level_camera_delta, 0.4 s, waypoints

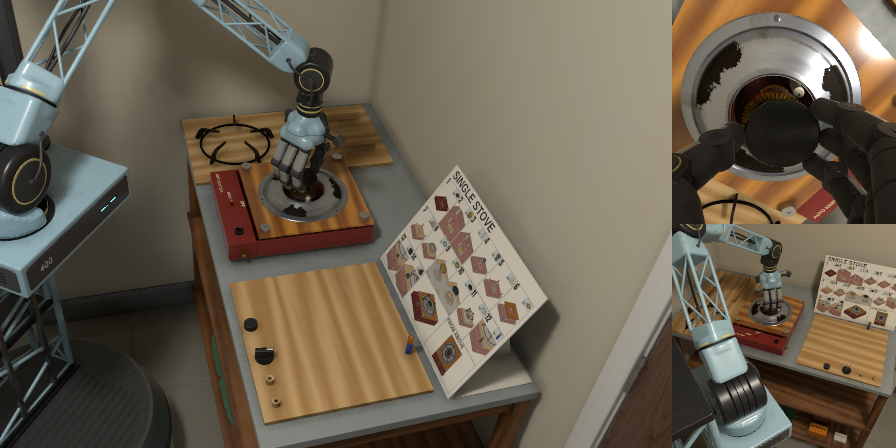R 6 1108 1455, -4 100 -3, -62 -5 -78, 69, tips 0 -49 176, 30 33 179, 0 44 178, -30 31 178. Base. Camera 1247, 5 65 75, 100 -8 0

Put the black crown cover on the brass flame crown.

R504502506501500499485t500511499i500494499m500495500r500495499
